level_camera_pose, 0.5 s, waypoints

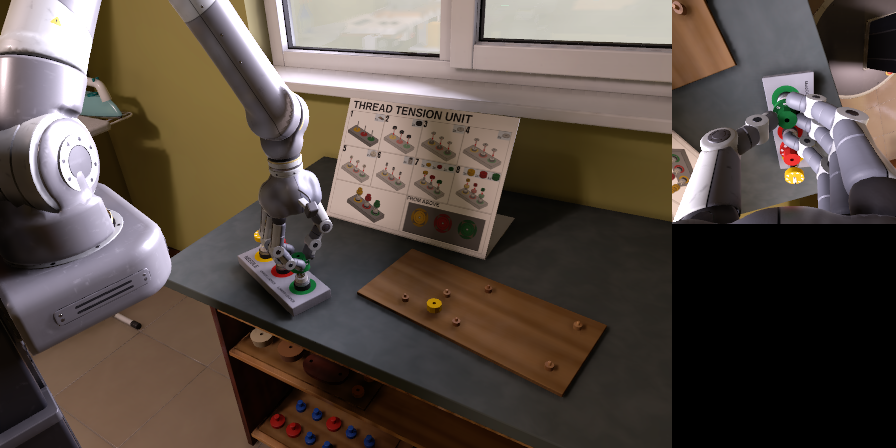R -120 542 808, 0 100 1, -90 0 -43, 20, tips 0 -19 175, 30 11 175, 0 25 179, -30 10 175. Camera 1406, -5 51 86, 100 9 0
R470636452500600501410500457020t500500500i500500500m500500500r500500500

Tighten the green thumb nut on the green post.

R470636451500600500407500463027t500496500i500504500m500504499r500504500
